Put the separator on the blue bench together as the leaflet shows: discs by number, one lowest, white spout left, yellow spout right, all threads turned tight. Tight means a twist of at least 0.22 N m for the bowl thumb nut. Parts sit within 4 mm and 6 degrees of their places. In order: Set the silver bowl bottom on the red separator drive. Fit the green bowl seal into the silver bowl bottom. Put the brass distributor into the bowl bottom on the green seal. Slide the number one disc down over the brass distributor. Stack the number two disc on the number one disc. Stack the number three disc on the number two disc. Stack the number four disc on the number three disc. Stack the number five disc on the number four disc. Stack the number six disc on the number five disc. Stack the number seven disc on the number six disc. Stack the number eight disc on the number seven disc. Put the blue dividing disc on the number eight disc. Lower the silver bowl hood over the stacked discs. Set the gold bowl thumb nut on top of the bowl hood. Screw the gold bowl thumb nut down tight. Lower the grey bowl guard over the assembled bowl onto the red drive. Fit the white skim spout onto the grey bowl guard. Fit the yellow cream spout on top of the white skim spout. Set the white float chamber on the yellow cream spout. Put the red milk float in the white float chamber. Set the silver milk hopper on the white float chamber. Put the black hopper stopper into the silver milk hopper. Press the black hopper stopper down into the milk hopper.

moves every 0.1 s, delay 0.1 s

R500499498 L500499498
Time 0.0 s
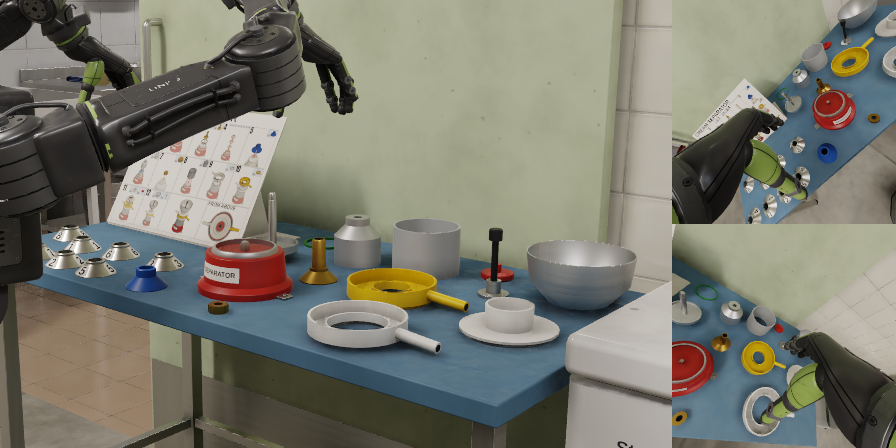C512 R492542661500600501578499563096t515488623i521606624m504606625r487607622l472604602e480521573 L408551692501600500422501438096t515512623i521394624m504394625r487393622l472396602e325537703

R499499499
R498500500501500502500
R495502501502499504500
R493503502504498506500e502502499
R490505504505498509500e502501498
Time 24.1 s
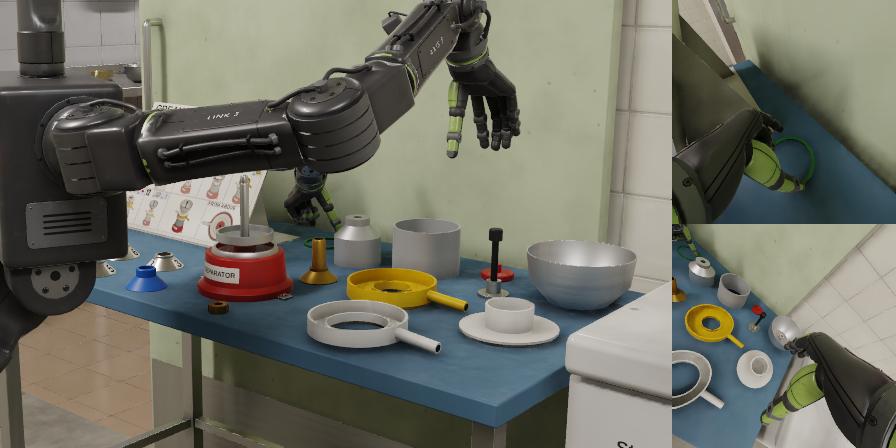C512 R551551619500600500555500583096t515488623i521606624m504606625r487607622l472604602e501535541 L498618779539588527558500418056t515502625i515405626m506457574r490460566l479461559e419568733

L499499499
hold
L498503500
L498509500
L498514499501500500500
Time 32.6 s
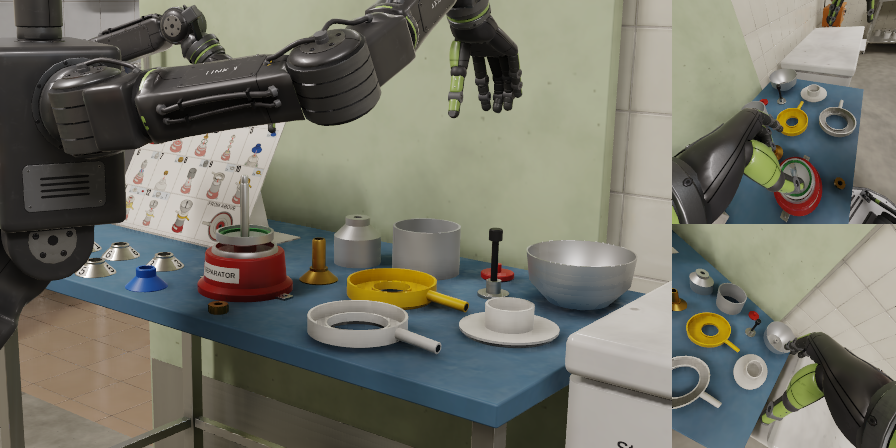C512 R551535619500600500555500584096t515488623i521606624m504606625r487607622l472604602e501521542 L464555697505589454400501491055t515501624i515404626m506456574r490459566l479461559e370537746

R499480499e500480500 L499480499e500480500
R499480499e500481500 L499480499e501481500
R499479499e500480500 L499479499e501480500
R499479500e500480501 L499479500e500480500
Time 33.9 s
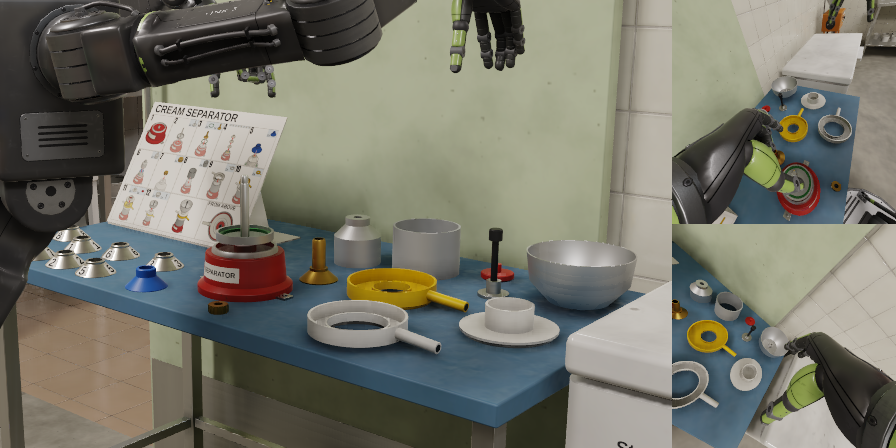C512 R551521619500600500555500583096t515488623i521606624m504606625r487607622l472604602e501505541 L464540697505589454400501491055t515501624i515404626m506456574r490459566l479461559e369520746

B497500521
B495500532
B494499543
B493499552
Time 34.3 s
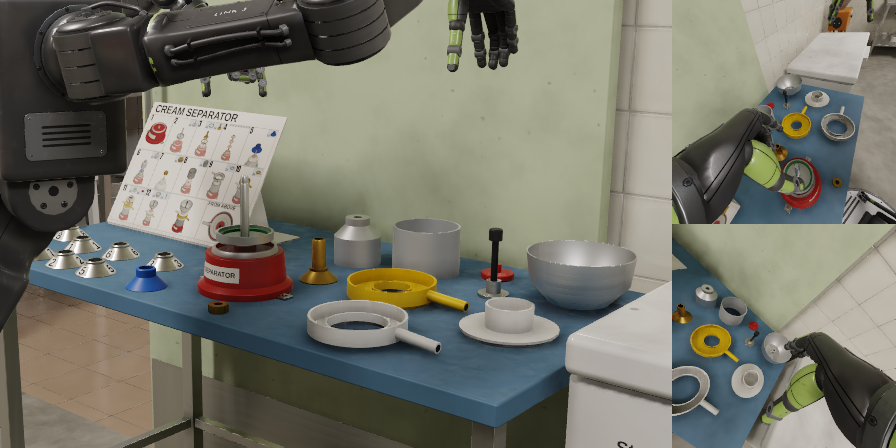C512 R550521627500600500550500587096t515488623i521606624m504606625r487607622l472604602e504505547 L458540701508589455401501485055t515501624i515404626m506456574r490459566l479461559e360520744

B492499560
B492500566
B491499572
B490499576
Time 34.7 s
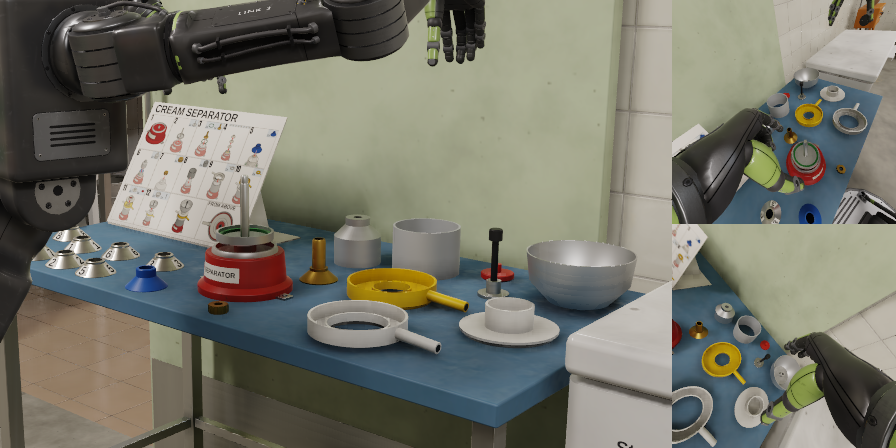C512 R542521653500600500534500594096t515488623i521606624m504606625r487607622l472604602e512505566 L439540709516589457405501468055t515501624i515404626m506456574r490459566l479461559e335520734

B489499578
B490499578
B490499577
B490499574
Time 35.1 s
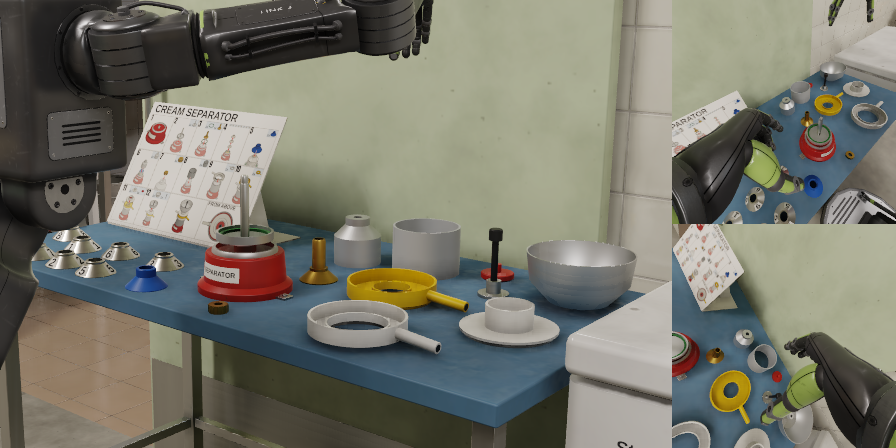C512 R525521684500600500511500599096t515488623i521606624m504606625r487607622l472604602e516505592 L411540714526589462416501446055t515501624i515404626m506456574r490459566l479461559e305520714

B491499569
B492499563
B493499557
B493499548
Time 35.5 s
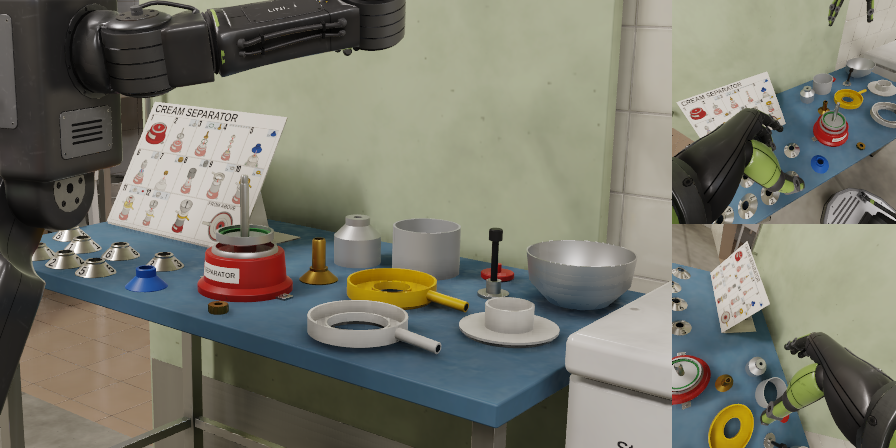C512 R504521708500600500490500599096t515488623i521606624m504606625r487607622l472604602e514505616 L386540713533589468429501430055t515501624i515404626m506456574r490459566l479461559e282520690

B495500538
B496500528
B498500517
hold
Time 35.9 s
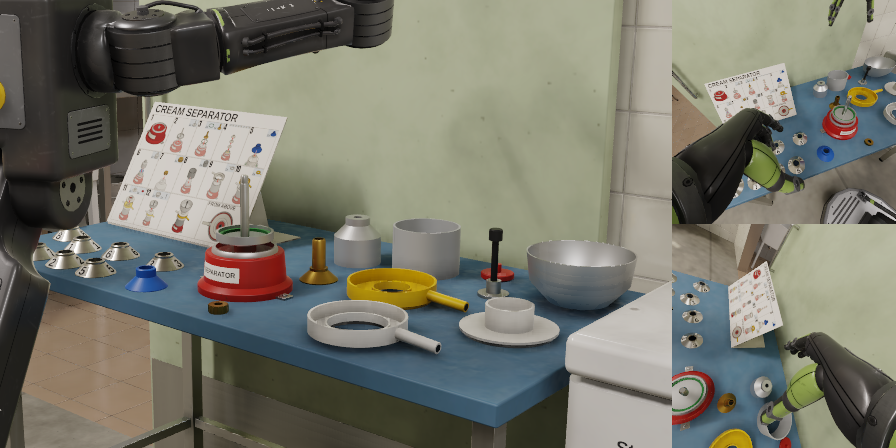C512 R489521719500600500477500597096t515488623i521606624m504606625r487607622l472604602e511505630 L372540710537589473438501421056t515501624i515404626m506456574r490459566l479461559e272520675

hold
hold
hold
hold
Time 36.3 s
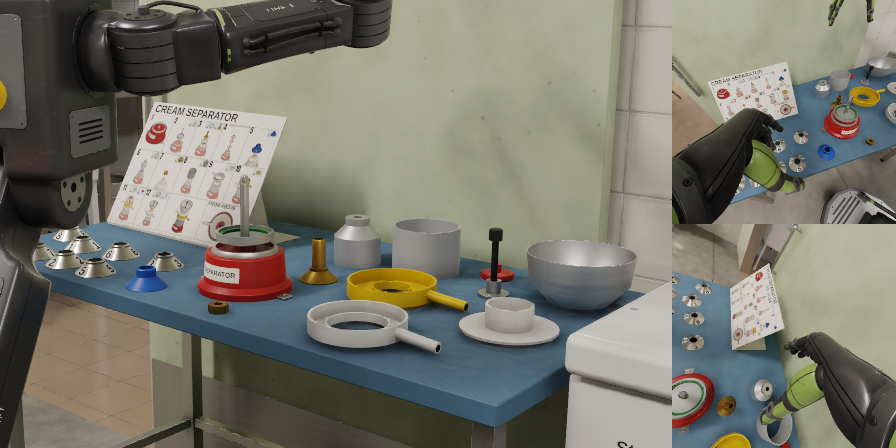C512 R488521720500600500476500597096t515488623i521606624m504606625r487607622l472604602e511505631 L371540710537589473439501421056t515501624i515404626m506456574r490459566l479461559e271520673

hold
hold
Ri501500500r500489501l500498501
Ri502500500m501500500r500458494l502476507
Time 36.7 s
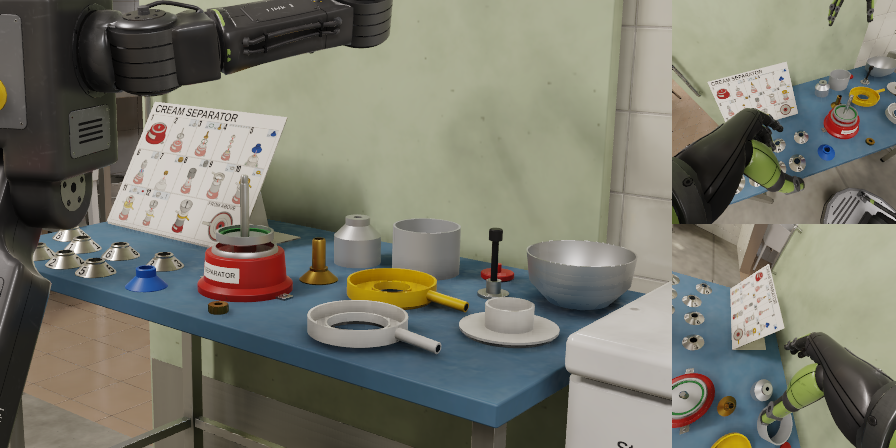C512 R488521720500600500476500597096t515488623i521606624m504606625r487607622l472604602e511505630 L371540710537589473439501421056t515501624i515404626m506456574r490459566l479461559e271520673

Ri502500500m502500500r502437467l506446496
Rm502500500r503451448l507440468
Rl505463455
Rl501490466
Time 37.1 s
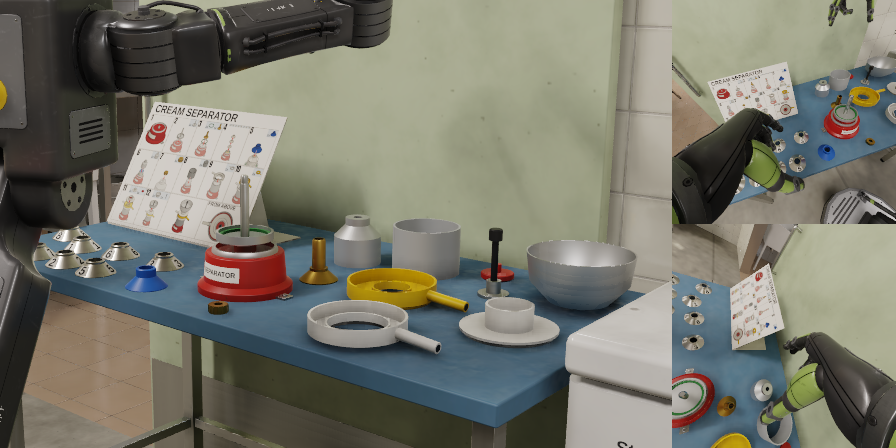C512 R488521720500600500476500597096t515488623i523606624m506606625r489542589l477548596e511505630 L371540710537589473439501421056t515501624i515404626m506456574r490459566l479461559e271520673

Rl500500486
Rt500501500i500499500m500499500r500501495l500501494
R500496499t500512501i500485501m500488500
R501491498
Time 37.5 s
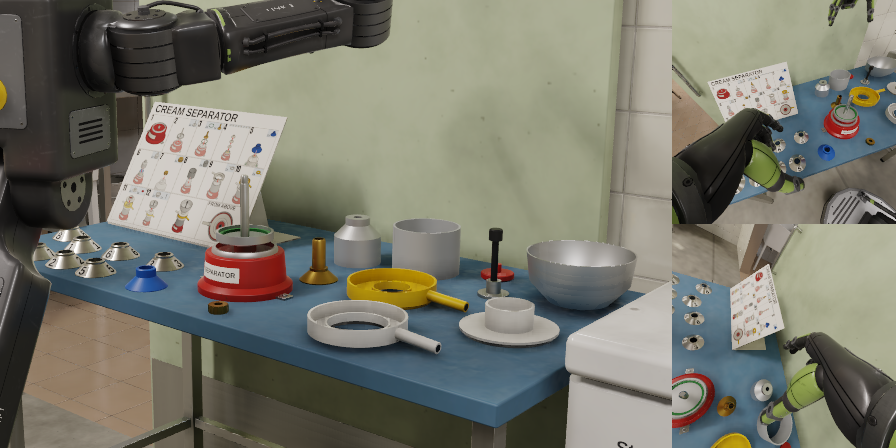C512 R488521720500600500476500597096t515488623i523605624m506606625r490540569l479538562e511505630 L371540710537589473439501421056t515501624i515404626m506456574r490459566l479461559e271520673

R503497495500499500500t500514501i501487500m500488500r500500499
R507513490t500511500i501489500m500488500
R513531485500498500500t500512500i500488500m500488500
R517543481501498500500t500513500i500488500m500488500
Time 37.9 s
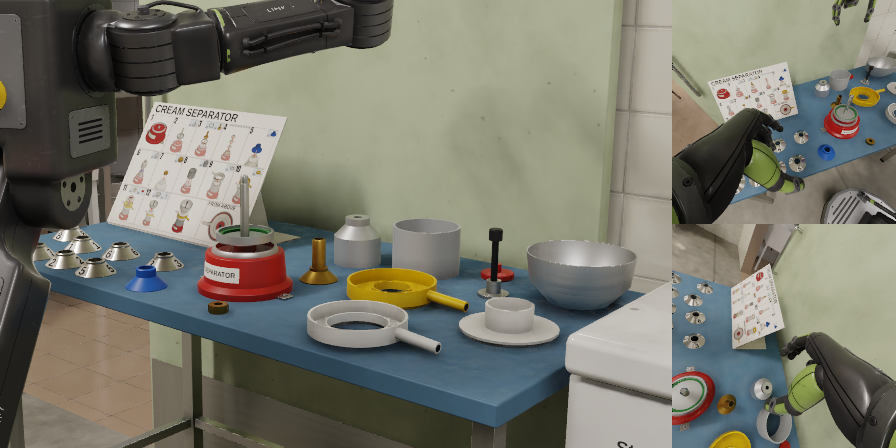C512 R490522718500600500476500597069t515504625i524587625m506590625r490540566l479539560e512506629 L371540710537589473439501421056t515501624i515404626m506456574r490459566l479461559e271520673

R515551483501498500500t500512500i500495500m500488500
R509555489500497500500i500495500m500495500e508521479
R503558495500497500500t500502500m500495500e505519487
R500559498500498500500t500499500i500499500m500499500e502518492
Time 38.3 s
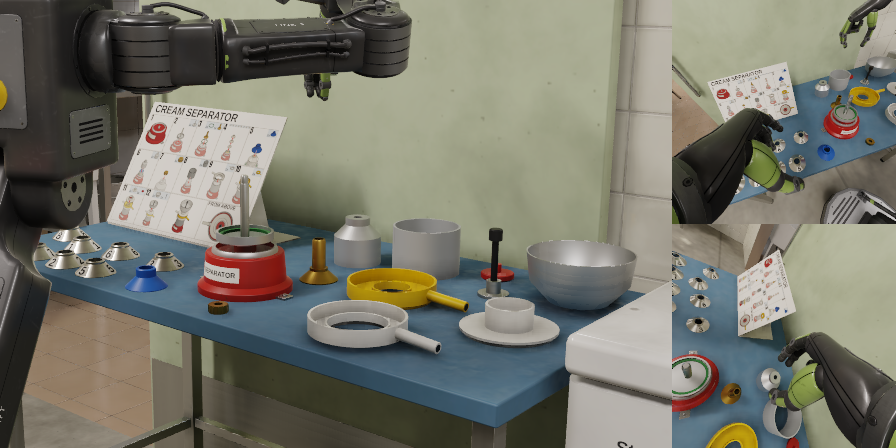C512 R496544712500600500472500596042t515519624i524576625m506576625r490540566l479539560e517516618 L372540709537589473439501421056t515501624i515404626m506456574r490459566l479461559e271520673

R499560498500498500500t501509498i499495499m500494498r500500499l500500499e501519495
R499559498501497500500t500501500i500499500m500499500r500499500l501500500e500518497
R499560498501497500500t500509498i500495499m500495499r500500499l500501499
R500558499501498500500t499497501i500502501m500502501r500500501l500500501
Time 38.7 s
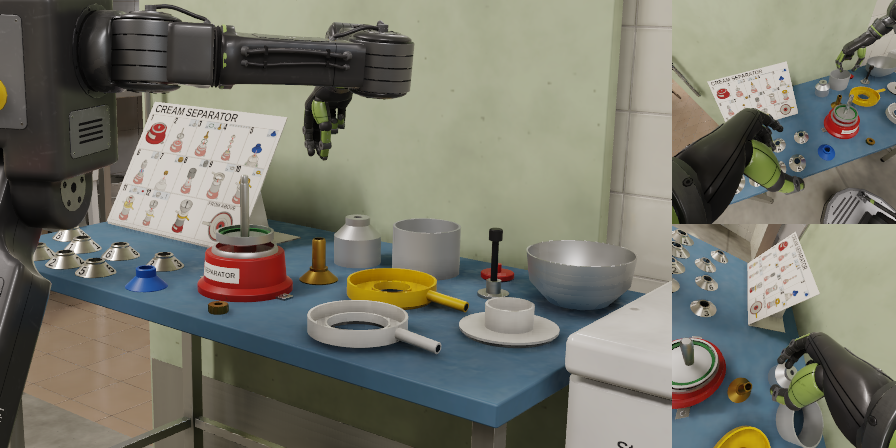C512 R496571712500600500468500595033t516523624i523571625m506572624r490540566l479539559e518524615 L371540710537589473439501421056t515501624i515404626m506456574r490459566l479461559e271520673

R500555499500498500500
R499550499500498500500
R499538498t500498500i500501500
R499523498501499500500l500500499
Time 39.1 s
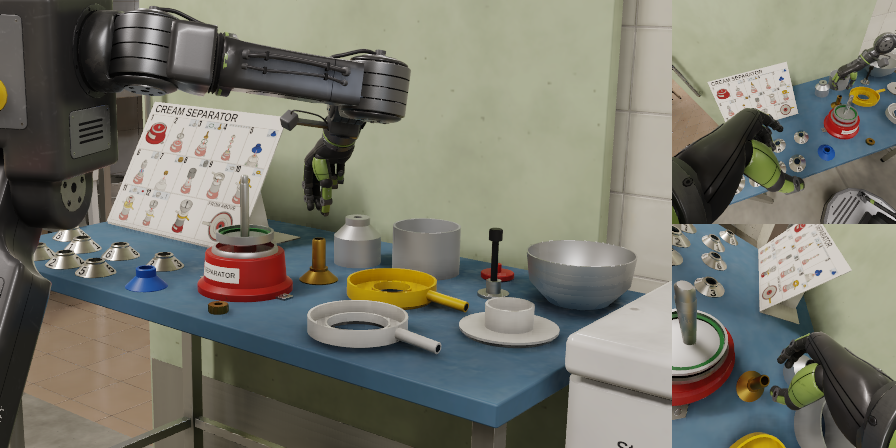C512 R496595712500600500465500594037t515521625i523573626m506573625r490540567l479539560e516533616 L371540710537589473439501421056t515501624i515404626m506456574r490459566l479461559e271520673

R500510499
R500504499
hold
hold
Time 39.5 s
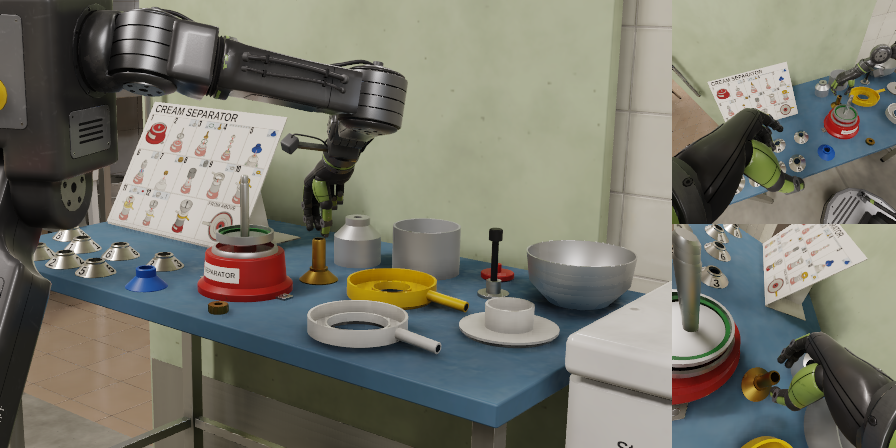C512 R496602712500600501464499593038t515520624i523574626m506574625r490540567l478539559e515536617 L371540710537589473439501421056t515501624i515404626m506456574r490459566l479461559e271520673

hold
hold
R499503500
R499509500
R500514499e498503504
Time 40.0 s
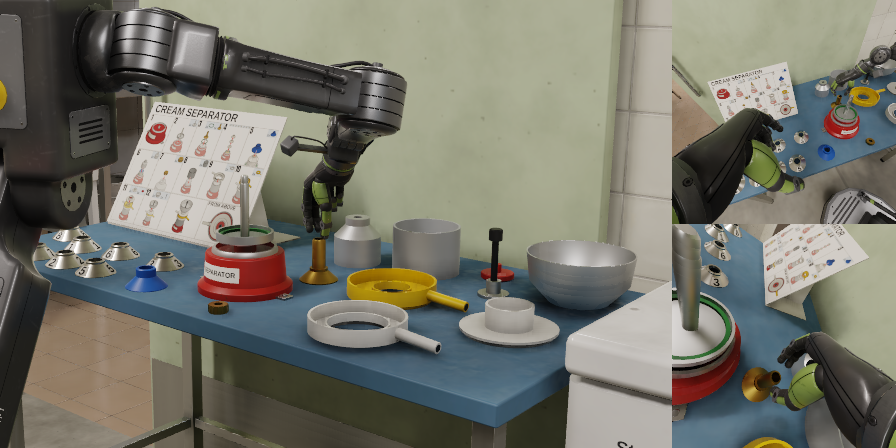C512 R496604712500600501464499593038t515520624i523574626m506574625r490540567l478539559e515536617 L371540710537589473439501421056t515501624i515404626m506456574r490459566l479461559e271520673

R500517499
R500514499
R500510498
hold
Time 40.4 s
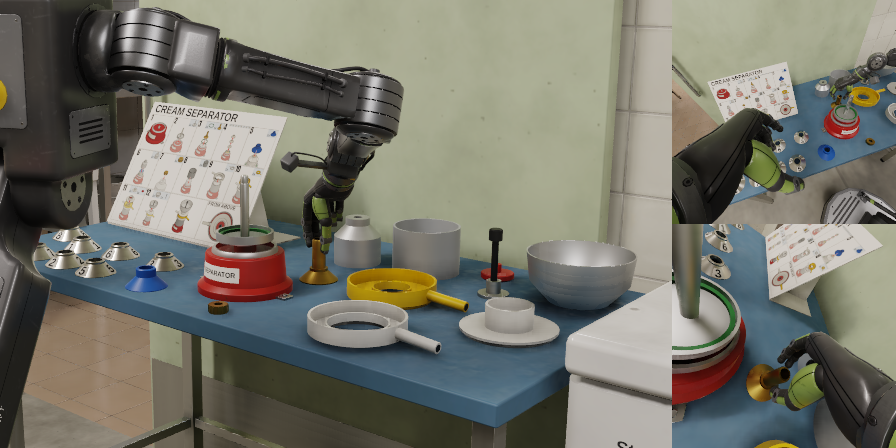C512 R496611712500600501464499593038t515520624i523574626m506574625r490540567l478539559e514538619 L371540710537589473439501421056t515501624i515404626m506456574r490459566l479461559e271520673

hold
Rt500505500i500494500m500495500
hold
Rt500505500i500494500m500495500
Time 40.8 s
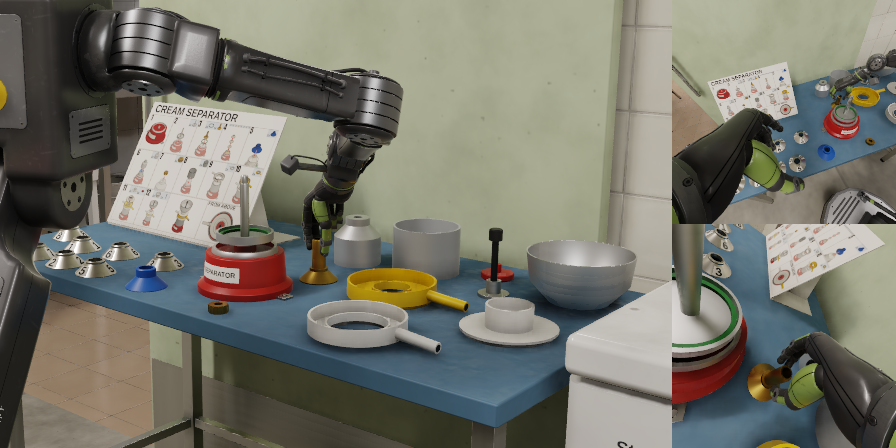C512 R496611712500600501464499593033t515523624i523570626m506571625r490540567l478539559e514539619 L371540710537589473439501421056t515501624i515404626m506456574r490459566l479461559e271520673

Rt500504500i500494500m500495500
Rt500504500i500494500m500495500
Rt500504500i500494500m500495500
Rt500504500i500493500m500495500
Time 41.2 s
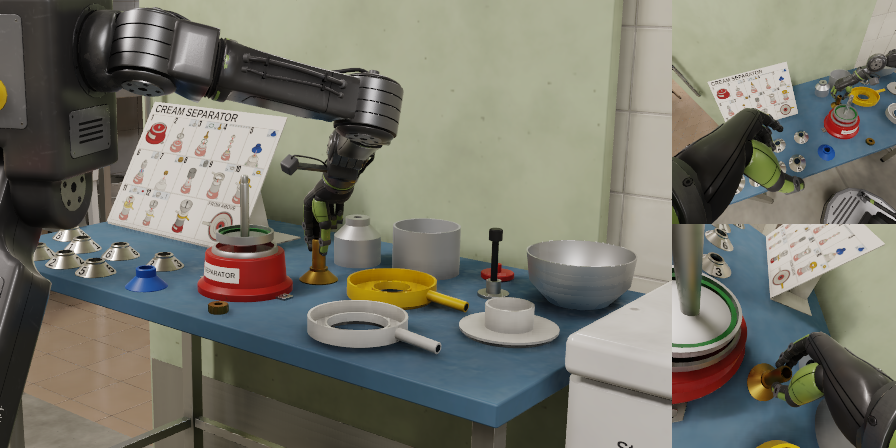C512 R496611712500600501464499593021t515528624i523563626m506565625r490540567l478539559e514539619 L371540710537589473439501421056t515501624i515404626m506456574r490459566l479461559e271520673

Rt500499500i500499499m500495500
Rm500494500
R500500499t501505499i500495499m500499499r500500499
Rt501512497i499492498m500498498r500500498l501501499
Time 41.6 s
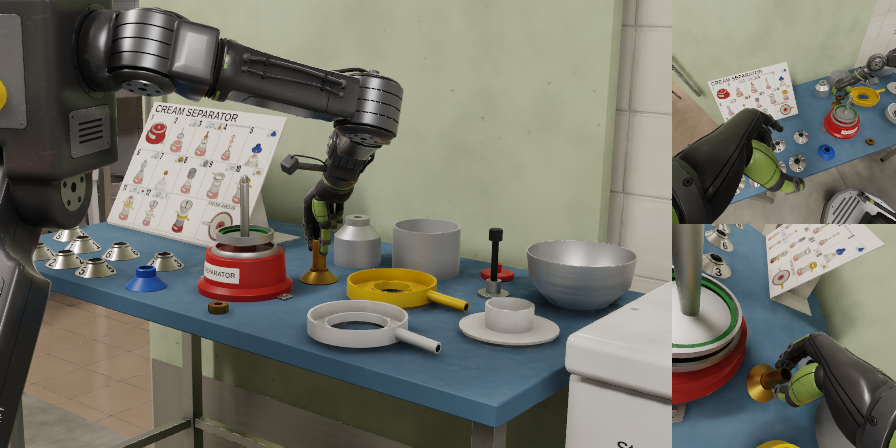C512 R496611712500600501464499593020t515526625i524562625m506560626r490540567l478539559e514539619 L371540710537589473439501421056t515501624i515404626m506456574r490459566l479461559e271520673

Rt501514497i499491498m500498498r500500497l501501497
Rr500500497
Rm500497499r500500497l501500498
Rt502512497r500500497l500500498
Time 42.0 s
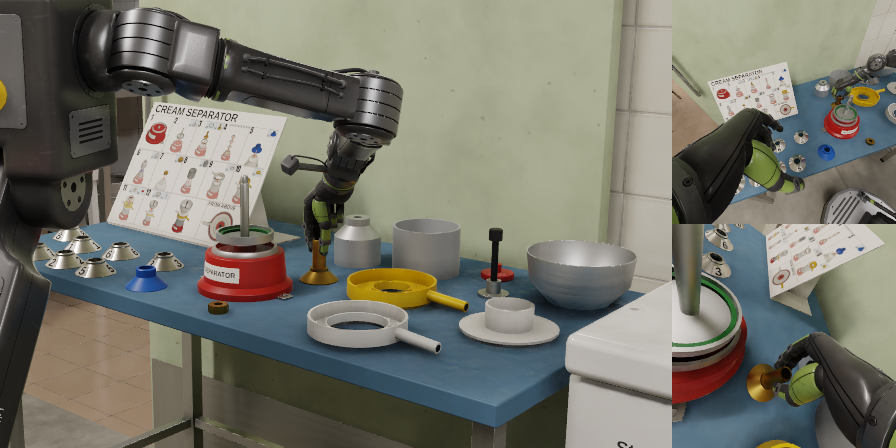C512 R496611712500600501464499593017t514529624i524560626m506560625r490540563l479540557e514539619 L371540710537589473439501421056t515501624i515404626m506456574r490459566l479461559e271520673

Rr500500497l500500498
hold
R499498499t503512497r500500497l500501498
R499491499
R500481500
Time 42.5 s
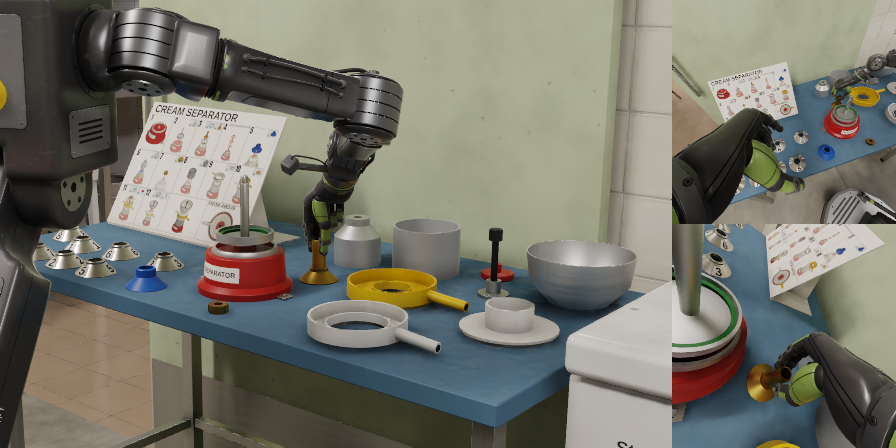C512 R496611712500600501464499593017t514529624i524560626m506560625r490540560l479540554e514539619 L371540710537589473439501421056t515501624i515404626m506456574r490459566l479461559e271520673

R500465500r500501498l500501498
R500450499
R499439499t502514496i498490497m500496498
R495436498t502515496i498489497r499501499e505476496
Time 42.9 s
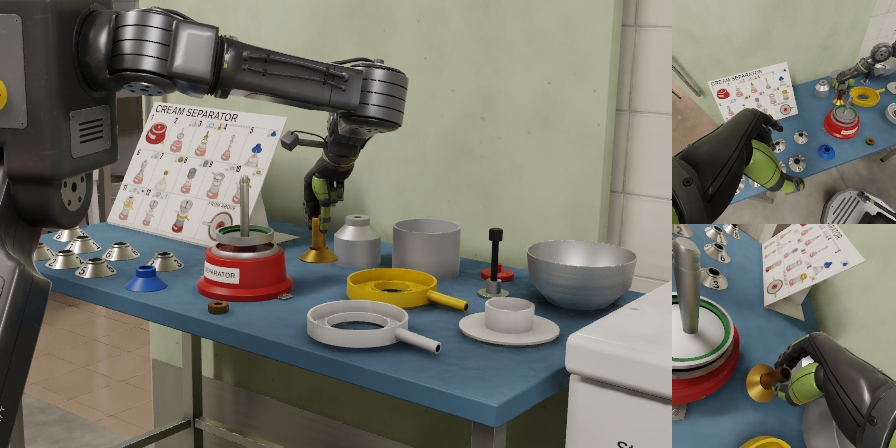C512 R496598712500600501464499593017t515529624i525560626m506560625r491541557l478541552e516534616 L371540710537589473439501421056t515501624i515404626m506456574r490459566l479461559e271520673

R484440493t503516496i498489496m500495498
R472445487r499502499
R461451482i497489496
R456457479m500496498
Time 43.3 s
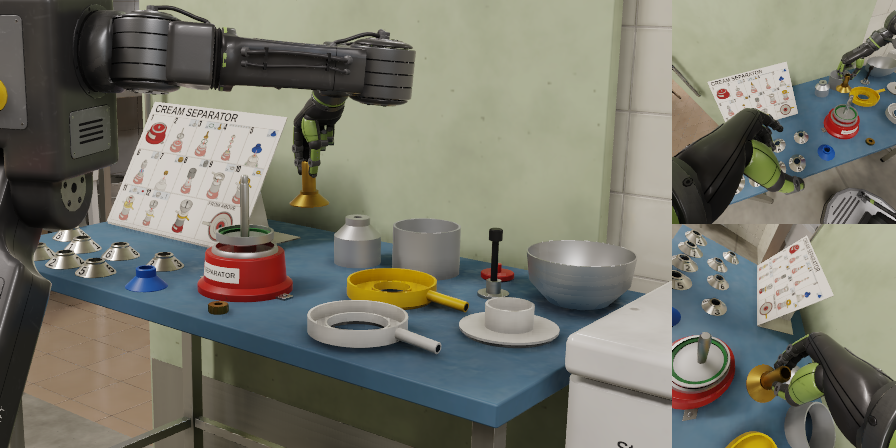C512 R489572709500600502464499593016t515529625i525560626m506560625r490542556l478542551e518524613 L371540710537589473439501421056t515501624i515404626m506456574r490459566l479461559e271520673

R454460478
R456464478
R464480482
R475498488e500497504
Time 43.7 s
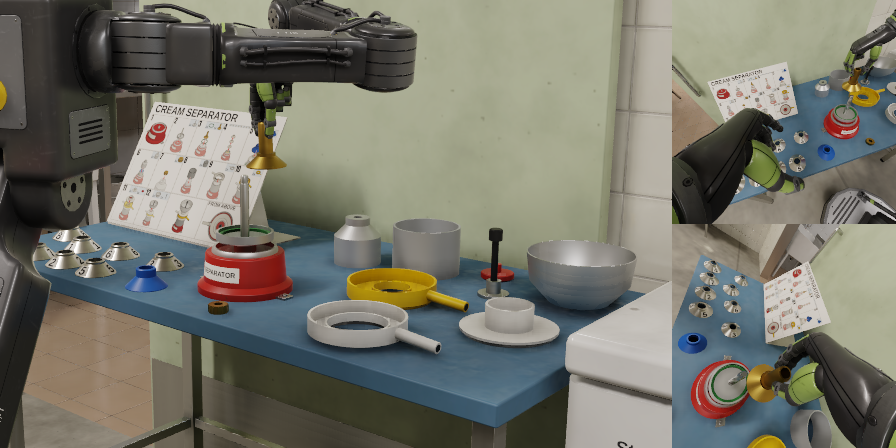C512 R470555700501600502464499593016t515529625i524560626m507560625r490543556l478542551e518519613 L371540710537589473439501421056t515501624i515404626m506456574r490459566l479461559e271520673

R487508494e500499502
R496512497
R499509498
R500504499
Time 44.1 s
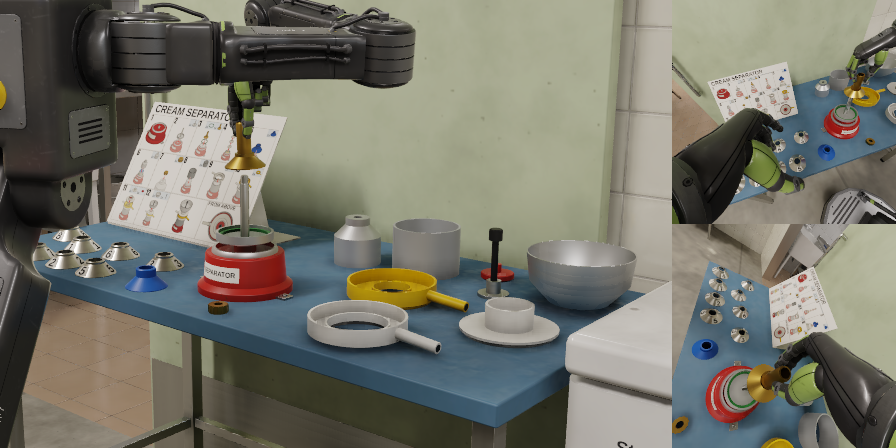C512 R463557697501600501464499593016t515529625i524560626m507560625r490543556l478542551e518519613 L371540710537589473439501421056t515501624i515404626m506456574r490459566l479461559e271520673

hold
R500499499i498488496m499497499
hold
hold
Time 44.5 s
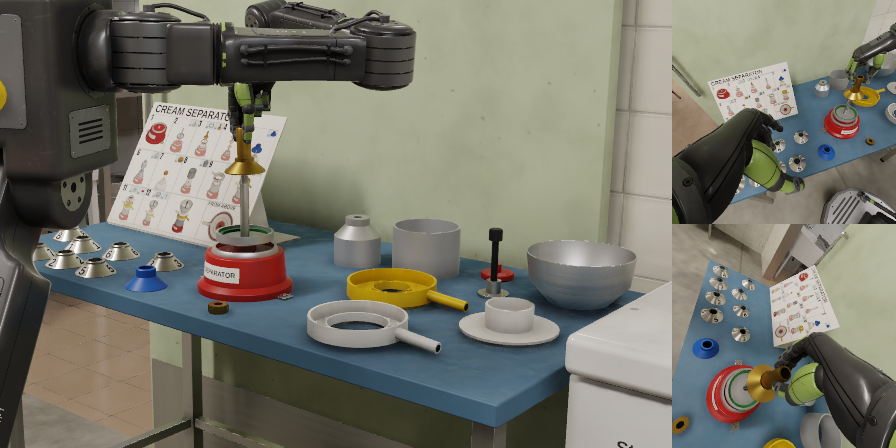C512 R463558697500600501464499593016t515529625i524560626m506560625r490543556l478542551e518519613 L371540710537589473439501421056t515501624i515404626m506456574r490459566l479461559e271520673

R501500500500501502500
R501503500500501504500
R501508500
R500513499
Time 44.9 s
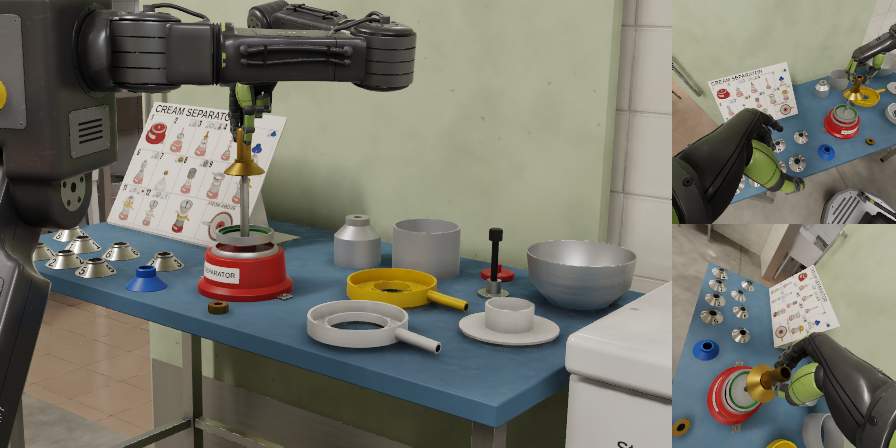C512 R463559697497600501465498594016t515529625i524560626m506560625r490543556l478542551e518520612 L371540710537589473439501421056t515501624i515404626m506456574r490459566l479461559e271520673

R500519499
R500524499
R500525499
R500526498
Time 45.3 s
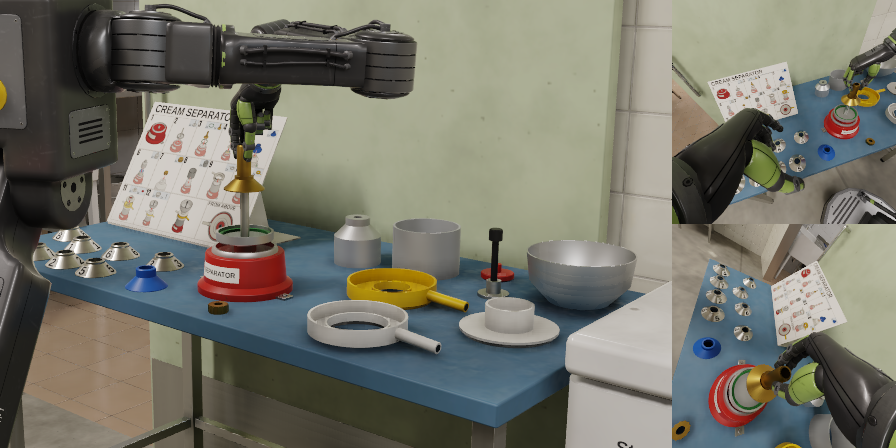C512 R464568697497600501465498594016t515529625i524560626m506560625r490543556l478542551e518523612 L371540710537589473439501421056t515501624i515404626m506456574r490459566l479461559e271520673

R499526498
R499526499
R500524499
R500521499
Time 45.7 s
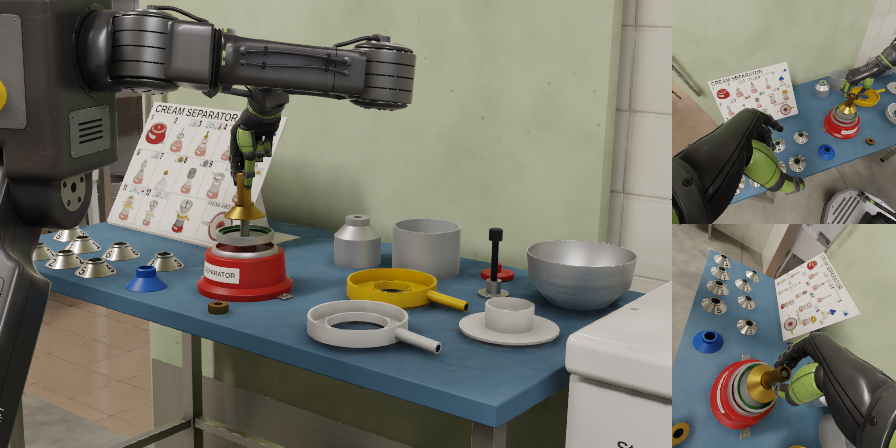C512 R464580697497600501465498594016t515529625i524560626m506560625r490543556l478542551e518527612 L371540710537589473439501421056t515501624i515404626m506456574r490459566l479461559e271520673

R500515499
R499508499i497487495m500498499
R499503499
hold
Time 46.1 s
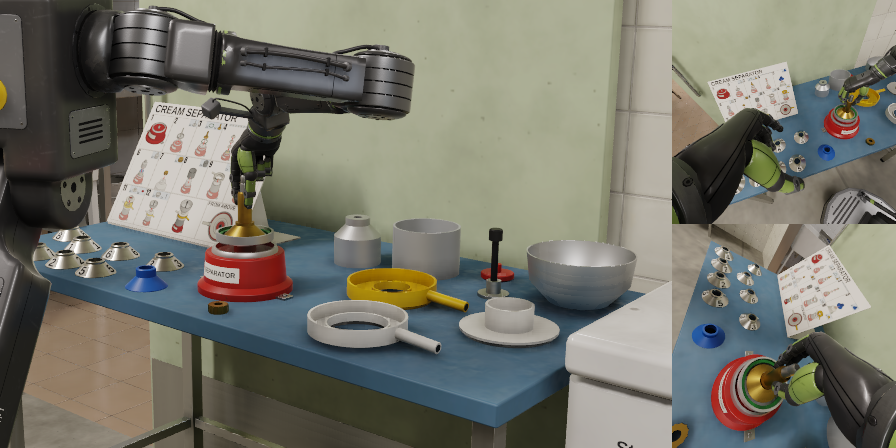C512 R464587697497600501465498594016t515529625i524560626m506560625r490543556l478542551e518530612 L371540710537589473439501421056t515501624i515404626m506456574r490459566l479461559e271520673

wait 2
Lt500502500i500499500
Lt500505500i500495499
Lt500508500i500492499
Lt500508499i500492498
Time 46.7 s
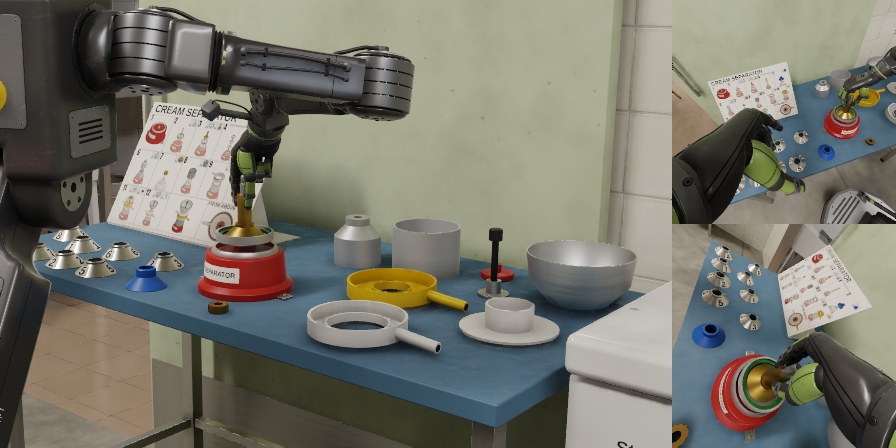C512 R463587697497600501465498594016t515529625i524560626m506560625r490543556l478542551e518530612 L371540710537589473439501421061t515505624i515401625m506456574r490459566l479461559e271520673

Lt500506499
hold
hold
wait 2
Rt501509498i499492498m500499500 Lt500486501i500515501
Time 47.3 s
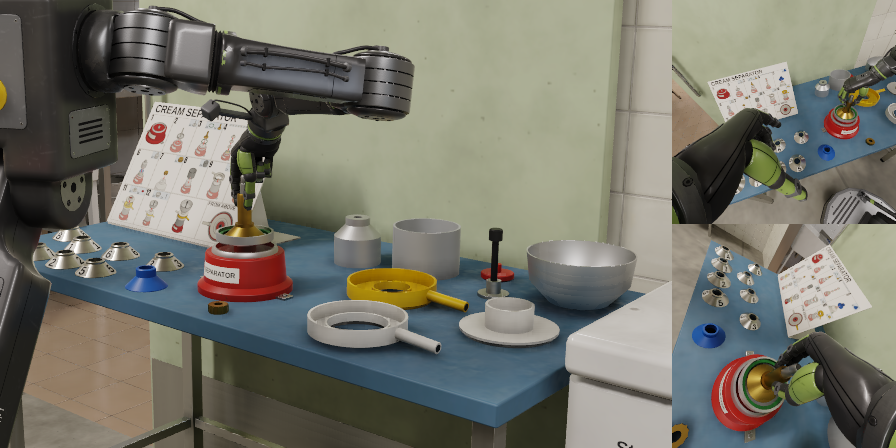C512 R463587697497600501465498594016t515529625i524560626m506560625r490543556l478542551e518530612 L371540710537589473439501421071t515512623i515395623m506456574r490459566l479461559e271520673

R500498499t500502500i500499500m500499500 L500498499t500484500i500518497
R500497499t500498500i500502500m500502500 L500494500t500486498i500515494
R500495499t500497500i499504500m500504500 L500491502500499500500t500490493i501514484
R500492499t500493499i500510499m500509499r500499501l500499501 L501502510500498500500t501488485i501510487
